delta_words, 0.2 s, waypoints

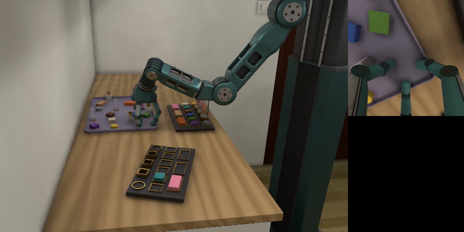R -110 491 1146, 0 100 0, 61 0 -79, 45, tips 0 -32 152, 26 15 152, -27 15 152. Base. Camera 510, 1 37 93, 100 -2 0

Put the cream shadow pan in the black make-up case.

R right 8 down 1 near 10 tipaway 0 open 2t500500500i502501501m499501500 B500500500
